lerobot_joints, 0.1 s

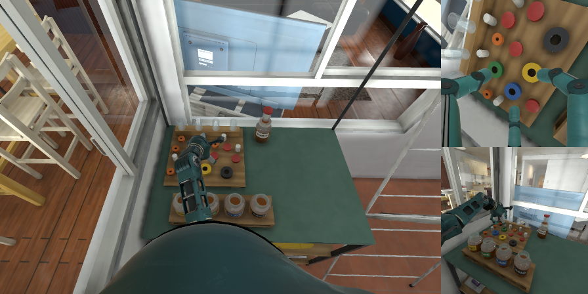R joints -7 11 89 -34 -42 -143, 595 -4 166, 42 -13 -90, -86 27 -43, 76, tips 0 -47 152, 40 23 153, -40 23 153. Torso joints 806. Base. Head -8 55. Camera 101 -10 910, 57 -8 -82, -14 -99 0
{"j1.pos": -7.0, "j2.pos": 10.7, "j3.pos": 89.4, "j4.pos": -34.2, "j5.pos": -41.7, "j6.pos": -142.5, "grip.pos": 51, "thumb_x.pos": 0.0, "thumb_y.pos": -46.7, "thumb_z.pos": 152.4, "index_x.pos": 39.9, "index_y.pos": 23.0, "index_z.pos": 152.6, "middle_x.pos": -39.9, "middle_y.pos": 23.0, "middle_z.pos": 152.6, "t1.pos": 806.3, "forward.pos": 0.0, "left.pos": 0.0, "turn_left.pos": 0.0, "pan.pos": -8.0, "tilt.pos": 55.0}

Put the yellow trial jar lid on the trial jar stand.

{"j1.pos": -7.0, "j2.pos": 10.7, "j3.pos": 90.1, "j4.pos": -33.8, "j5.pos": -42.3, "j6.pos": -143.1, "grip.pos": 51, "thumb_x.pos": 0.0, "thumb_y.pos": -46.9, "thumb_z.pos": 152.4, "index_x.pos": 40.4, "index_y.pos": 22.8, "index_z.pos": 152.7, "middle_x.pos": -40.4, "middle_y.pos": 22.8, "middle_z.pos": 152.7, "t1.pos": 780.8, "forward.pos": 0.0, "left.pos": 0.0, "turn_left.pos": 0.0, "pan.pos": -7.9, "tilt.pos": 55.1}
